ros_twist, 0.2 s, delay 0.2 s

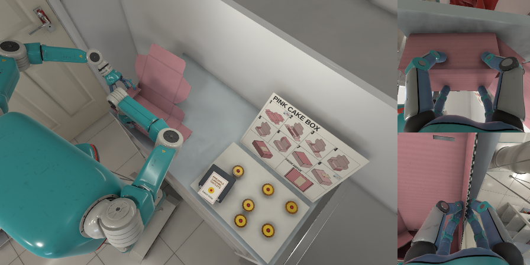R 372 72 902, -1 0 -100, -72 69 1, 0, tips 0 -7 122, 8 0 123, 0 7 122, -9 0 123. L 483 189 932, -5 -63 -78, 75 49 -44, 80, tips 0 47 123, 46 0 123, 0 -47 123, -49 0 123. Base. Camera 115 -464 1886, 36 22 -91, 53 -85 0

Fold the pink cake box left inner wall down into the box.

right_twist: {linear: {x: 0.000, y: 0.000, z: 0.000}, angular: {x: 0.00, y: 0.00, z: 0.00}}
right_gripper: {position: 0.000}
right_thumb: {thumb_x: 0.000, thumb_y: 0.000, thumb_z: 0.000}
right_index: {index_x: 0.000, index_y: 0.000, index_z: 0.000}
right_middle: {middle_x: 0.000, middle_y: 0.000, middle_z: 0.000}
right_ring: {ring_x: 0.000, ring_y: 0.000, ring_z: 0.000}
left_twist: {linear: {x: 0.001, y: -0.001, z: -0.007}, angular: {x: 0.16, y: 0.01, z: 0.00}}
left_gripper: {position: 0.081}
left_thumb: {thumb_x: 0.000, thumb_y: 0.000, thumb_z: 0.000}
left_index: {index_x: 0.000, index_y: 0.000, index_z: 0.000}
left_middle: {middle_x: 0.000, middle_y: 0.000, middle_z: 0.000}
left_ring: {ring_x: 0.000, ring_y: 0.000, ring_z: 0.000}
cmd_vel: {linear: {x: 0.000, y: 0.000}, angular: {z: 0.00}}
